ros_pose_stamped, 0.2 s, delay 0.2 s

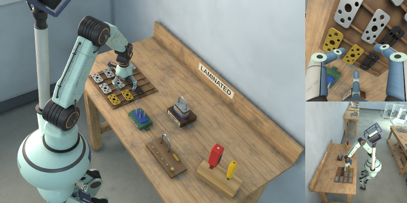R 333 307 66, 0 0 -100, 95 30 0, 85, tips 0 -38 146, 49 28 147, -49 28 147. Base. Camera -16 -995 1317, 26 65 -71, 94 -33 5
pose: {position: {x: 0.3326, y: 0.3072, z: 0.0664}, orientation: {x: 0.593, y: 0.805, z: -0.001, w: 0.001}}
gripper: {position: 0.0851}
thumb: {thumb_x: 0.0000, thumb_y: -0.0382, thumb_z: 0.1465}
index: {index_x: 0.0492, index_y: 0.0282, index_z: 0.1467}
middle: {middle_x: -0.0490, middle_y: 0.0285, middle_z: 0.1468}
base: {forward: 0.0000, left: 0.0000, turn_left: 0.000}

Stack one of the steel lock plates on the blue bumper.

pose: {position: {x: 0.3217, y: 0.3844, z: 0.0457}, orientation: {x: 0.582, y: 0.813, z: 0.004, w: 0.000}}
gripper: {position: 0.0845}
thumb: {thumb_x: 0.0000, thumb_y: -0.0380, thumb_z: 0.1464}
index: {index_x: 0.0491, index_y: 0.0286, index_z: 0.1468}
middle: {middle_x: -0.0488, middle_y: 0.0286, middle_z: 0.1468}
base: {forward: -0.0002, left: -0.0002, turn_left: 0.000}
